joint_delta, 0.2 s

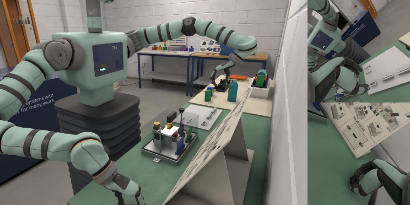R joints 13 64 -26 104 65 -54 31, 450 -356 15, 0 0 -100, 96 26 0, 20, tips 13 21 104, 20 55 105, 6 53 105. L joints 106 42 -137 47 -153 -128 -113, 511 300 213, 0 0 -100, 95 32 0, 35, tips 13 -15 104, 20 -63 106, 6 -63 105. Torso joints 315. Base. Camera 715 -652 469, -49 80 -36, 85 52 -2

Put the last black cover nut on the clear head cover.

R501504502505504496504484t500509498i499496499m499497498 L500500500500500500500499t500500500i500500500m500500500 B500500500
